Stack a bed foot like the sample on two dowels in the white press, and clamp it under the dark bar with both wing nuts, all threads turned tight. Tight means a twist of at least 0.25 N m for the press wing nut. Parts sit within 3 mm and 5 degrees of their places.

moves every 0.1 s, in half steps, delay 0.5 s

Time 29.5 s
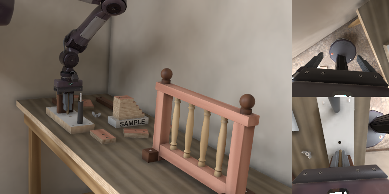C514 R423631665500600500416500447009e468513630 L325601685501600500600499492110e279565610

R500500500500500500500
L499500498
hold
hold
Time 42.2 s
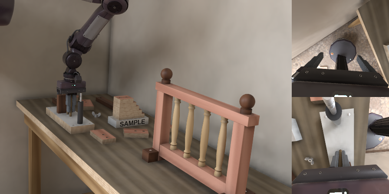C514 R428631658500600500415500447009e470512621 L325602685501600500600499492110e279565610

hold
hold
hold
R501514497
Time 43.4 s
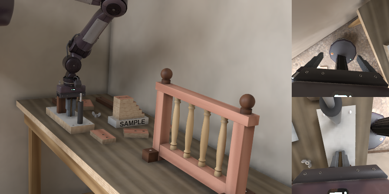C514 R428635658500600500415500447009e470514622 L325602685501600500600499493110e279565610

hold
hold
hold
hold
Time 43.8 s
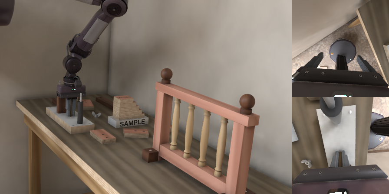C514 R428635658500600500415500447009e470514622 L325602685501600500600499493110e279565610

hold
hold
hold
R499464498e506480490
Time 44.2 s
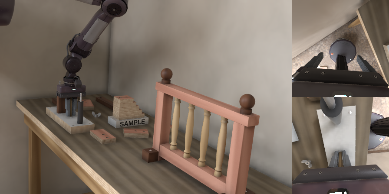C514 R428635658500600500415500447021e470514622 L325602685501600500600499492110e279565610

R499428498500500500503e511466471
R499396503e513458455
R499382510500504500512e511458459
R501404546500510500500e503468505
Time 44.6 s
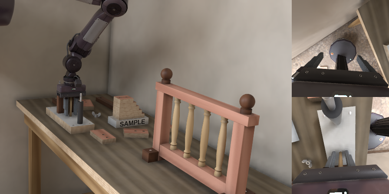C514 R428635658500600500415500447030e470514622 L325602685501600500600499492110e279565610

R504442586500514500508e494482557
R506484617499514498500e485494597
R505518631499516498509
R504538630500518500500
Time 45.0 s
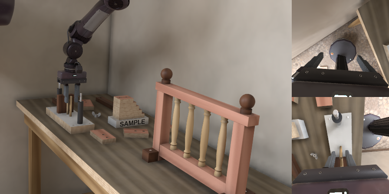C514 R428617659500600500415500447039e472507616 L325602685501600500600499492110e279565610

R504546625500518500509 L498498497
R504548623500516500500
R503548624502514499508e430534599
R505546615502510499500e424532588
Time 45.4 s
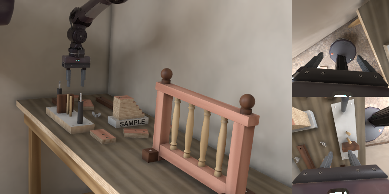C514 R429608679500600500410500456057e471503625 L325602685500600500600500492110e279565610

R506542605502508499509e416530582
R505536588e415530568
R505528571e417530556
R505518544
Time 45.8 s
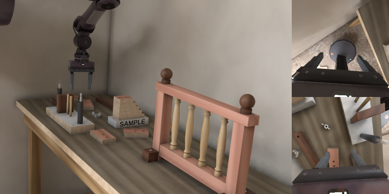C514 R431618707500600499405499468075e460509648 L325602685500600500600500492110e278565610

R503504517
hold
hold
hold
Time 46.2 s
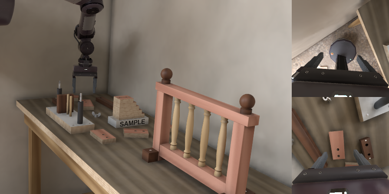C514 R432626727500600499404500473085e443516666 L325602685501600500600499492110e278565610

hold
hold
R500500496
hold
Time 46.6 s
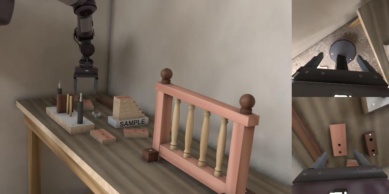C514 R432629733500600500404500473085e435519671 L325602685501600500600499492110e278565610

hold
R499500498
R501514497
R501532497
